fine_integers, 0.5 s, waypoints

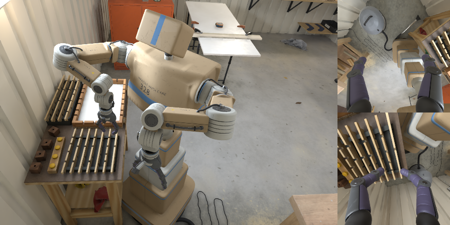R 275 -159 209, 0 0 -100, -38 92 0, 36, tips 0 -30 146, 0 23 147. L 404 212 335, 0 0 -100, 0 -100 0, 126, tips 0 75 146, 0 -74 147. Base. Camera 779 495 1137, -62 -37 -69, -58 81 8
27545,-15918,20928,6138,-30765,51,3640,0,-3005,14630,0,2296,14687,40364,21227,33536,31403,-6,-25,12610,0,7455,14602,0,-7401,14657,0,0,0

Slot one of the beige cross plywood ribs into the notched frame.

28265,-17522,15261,8602,-30226,-55,898,0,-1765,14448,0,1261,14399,40365,21306,33516,31404,-12,-8,12610,0,7455,14602,0,-7401,14657,-2,5,14
